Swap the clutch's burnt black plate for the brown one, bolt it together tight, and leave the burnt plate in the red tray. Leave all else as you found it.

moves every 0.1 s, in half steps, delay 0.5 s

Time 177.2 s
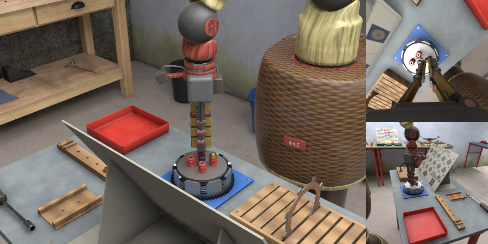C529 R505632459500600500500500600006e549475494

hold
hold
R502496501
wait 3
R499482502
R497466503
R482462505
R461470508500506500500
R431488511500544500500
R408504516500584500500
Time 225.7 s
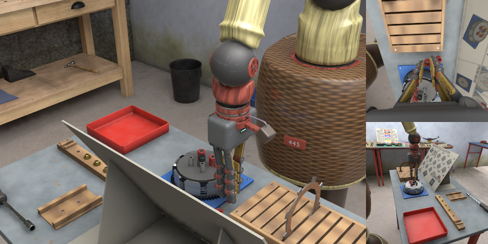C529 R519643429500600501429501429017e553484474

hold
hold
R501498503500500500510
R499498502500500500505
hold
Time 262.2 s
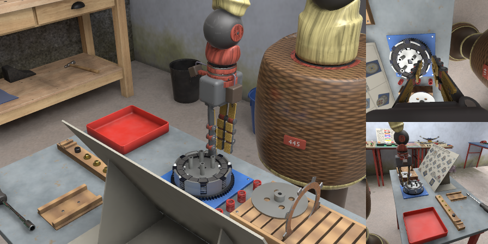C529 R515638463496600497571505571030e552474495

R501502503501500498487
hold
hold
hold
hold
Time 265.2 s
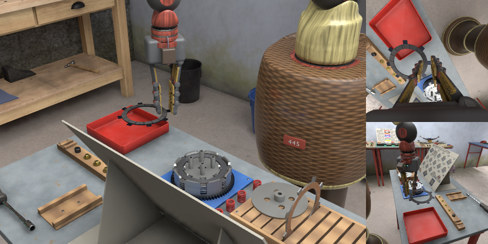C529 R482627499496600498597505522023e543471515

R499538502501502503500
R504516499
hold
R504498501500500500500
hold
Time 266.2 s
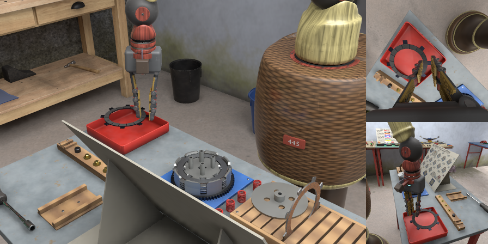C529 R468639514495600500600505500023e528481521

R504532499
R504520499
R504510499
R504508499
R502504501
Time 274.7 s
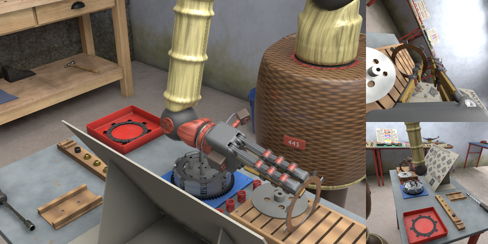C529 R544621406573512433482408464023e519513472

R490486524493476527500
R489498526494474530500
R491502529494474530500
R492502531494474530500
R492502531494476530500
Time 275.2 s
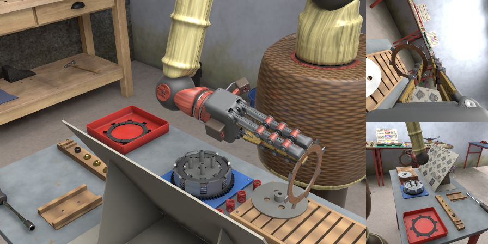C529 R544604407576515437489407465023e526498478

R492502531494476530500
R492504531494474530500
R492506531494474530500
R492506531494474530500
R491506535494474530500
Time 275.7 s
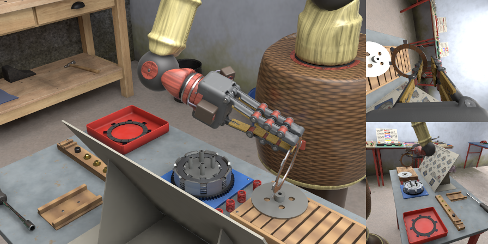C529 R541604414582532453520406471023e529492480

R491508535494474530500
R491508535494476530500
R490510537494476532500
R488510536494474532500
R488510536496474530500
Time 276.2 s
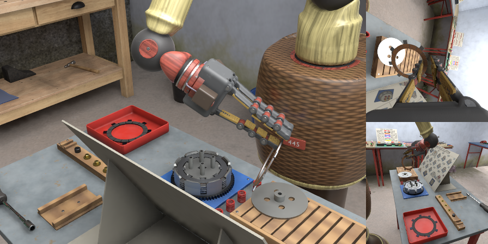C529 R538606422580552469549415484023e534486483

R486512535496474530500
R486512537494476530500
R485512539494476530500
R484514541494474530500
R483516541496474530500
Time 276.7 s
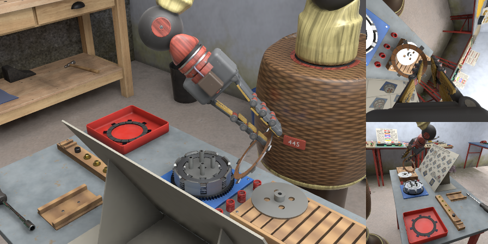C529 R535609431568571482572431502023e541479486

R481516538496474530500
R481514538494476532500
R481514538494476532500
R479516539494476530500
R477516539494474530500
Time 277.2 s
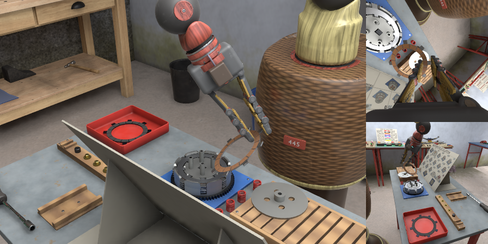C529 R531613440550586492585453523023e548474491

R476518541494474530500
R474516540496476530500
R474516540496476530500
R472518539494476530500
R476526536495478528500
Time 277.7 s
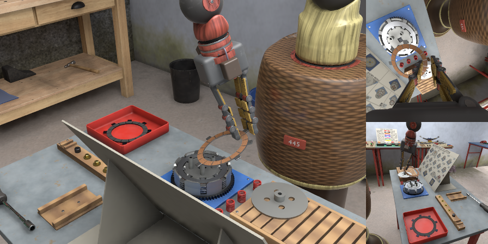C529 R525617450526596495587478545023e557469497

R480534529497484522500
R488542517498490514500
R495548509
R499544504
R501532503
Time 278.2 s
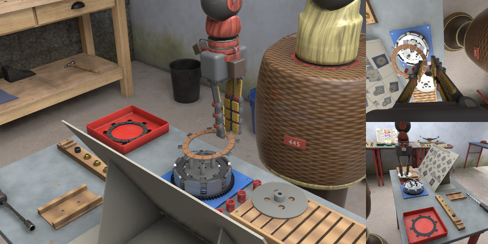C529 R518623460502600494577503564023e562467503

R501516503
hold
hold
hold
R501508498500502500500
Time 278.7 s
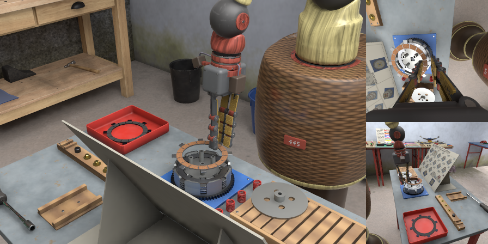C529 R515634463492599492570512570023e558472500

R502520494500504500500
R501520496
R502512501
R501506503
R501506503
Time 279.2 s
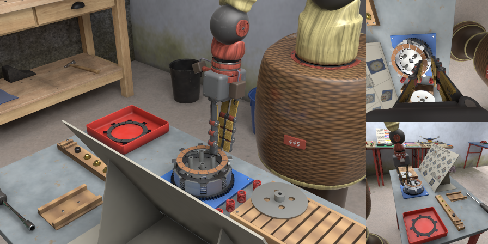C529 R515636464492599491570512570023e557473499

hold
hold
R500502500500500500510
R500502500500500500507
hold
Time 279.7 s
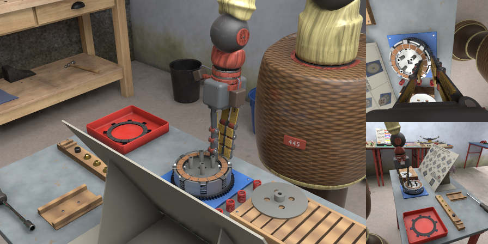C529 R515641463491599492572512569023e554476496

hold
R501500503
hold
R501498503
R501492503
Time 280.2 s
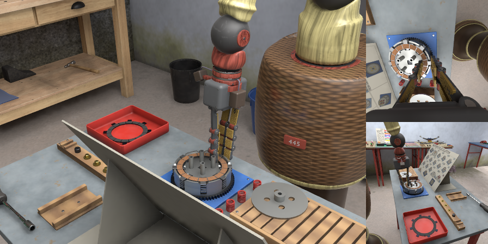C529 R515641463491599491572512569024e554477496

R501482503
R501464503
R501448503
R501444503
R502450501
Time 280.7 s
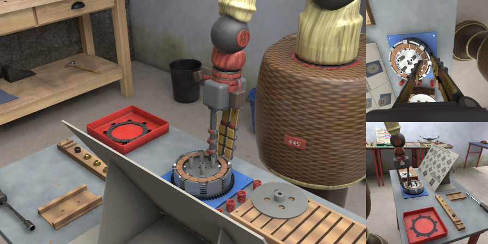C529 R515641463491599492572512569030e554477496

R502470501
R500488500
hold
R499498502
R501496503500500500540
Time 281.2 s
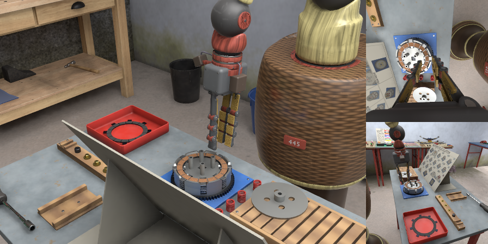C529 R515631463491599491572513569030e559471501

R508496494502500501540
R516496482506500502540
R523498468508498502540
R530498459510496503540
R538498449511494504540
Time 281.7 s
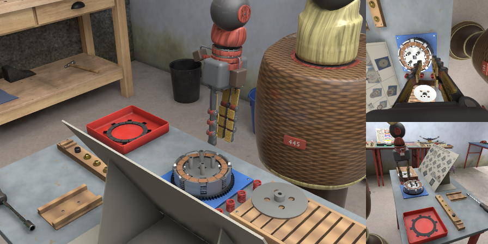C529 R515629462491599492572512569030e562469502

R542496442513494504540
R545496439515494505540
R545498439513496504540
R543498438513496504540
R543498440513494504534
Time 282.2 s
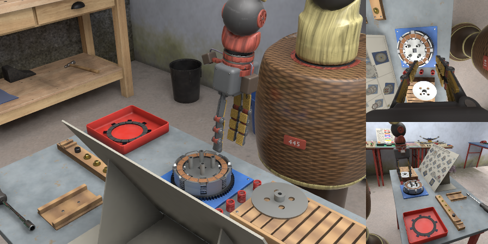C529 R521628455489599498570509571056e564470498

R542496442513494504500
R541496446511496504500
R534496454510496503500
R524498464506496502500
R515504480504498501500
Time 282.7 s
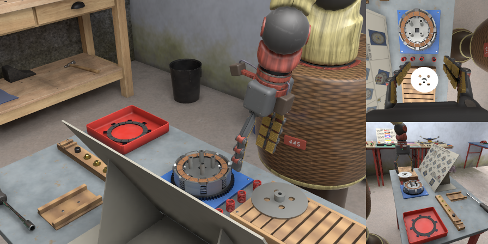C529 R532628438484598511567502575101e569473485

R506506494
R502504501
R499500502
hold
hold
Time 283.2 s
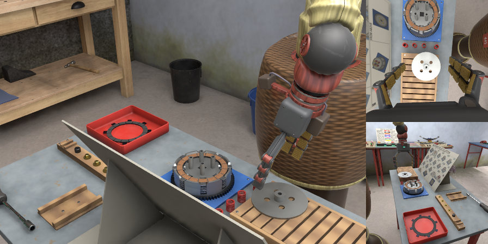C529 R541628426480596519564497577122e574478474

R499496502
hold
hold
R497496503
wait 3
R501514504
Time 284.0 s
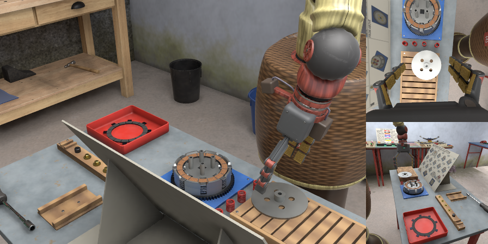C529 R542630425480596520564497577122e574479472

R501532504
R499546504
R499548502
R499536502
R501522504
R499510502
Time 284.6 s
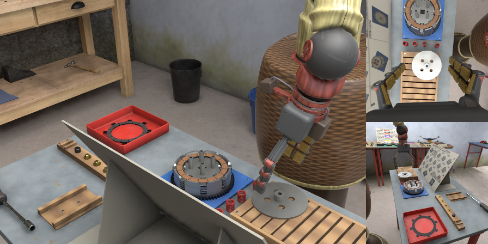C529 R542631425480596520564497577122e574479471

R501508504
R499506502
R499506502
hold
hold
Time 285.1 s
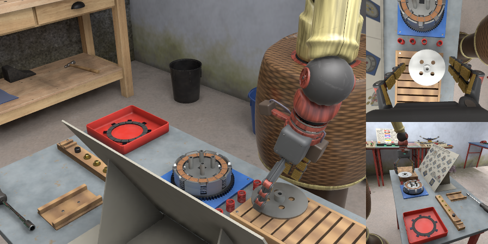C529 R542641425480596520564497577122e572486465

hold
R501498504
R501498504500500500479
hold
R499496502
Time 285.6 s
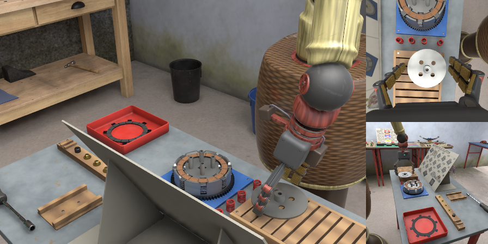C529 R542644425480596520564497577122e572487464

hold
hold
hold
hold
hold
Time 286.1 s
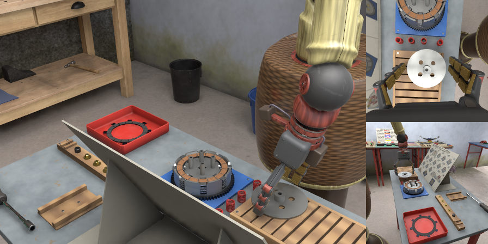C529 R542644425480596520564497577120e572487464

hold
hold
R499494504
R499488504
R499480502
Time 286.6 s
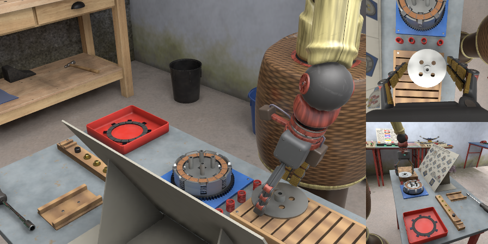C529 R542644425480596520564497577113e572487464

R499474502
R501462503
R497450503
R480442515
R462450532501500498500
R443468546
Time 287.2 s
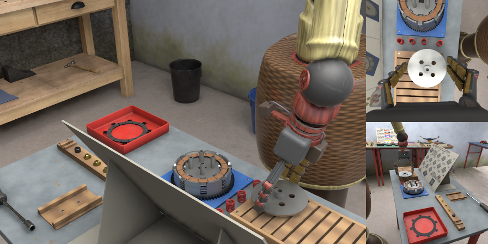C529 R542641425480596520564497577112e572486465

R432486553
R429496557
R429498555
R429496555
R431496557
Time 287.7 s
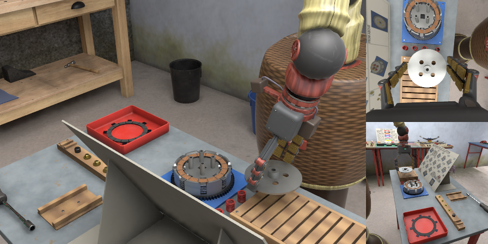C529 R537630429481596519563497577112e572479473

R431496555
R434498552
R444498543
R458500532
R474506521
